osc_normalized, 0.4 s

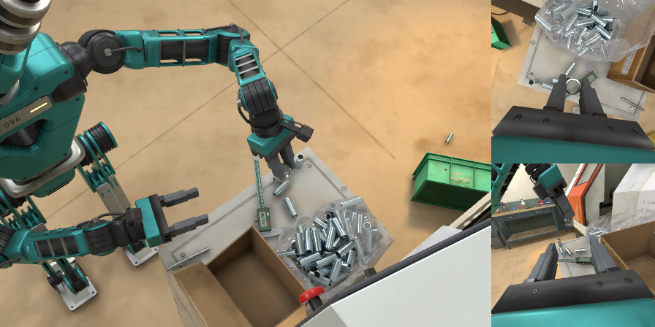R 417 210 162, 29 96 -1, 95 -29 5, 56. L 463 409 182, 40 8 -91, 18 -98 -1, 26. Camera 832 -23 1245, -35 31 -88, 61 79 3

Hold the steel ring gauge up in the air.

[0.146, 0.531, -0.089, 0.030, 0.056, 0.003, -0.19, -0.054, -0.396, 0.092, -0.008, 0.006, -0.171, 1.00]
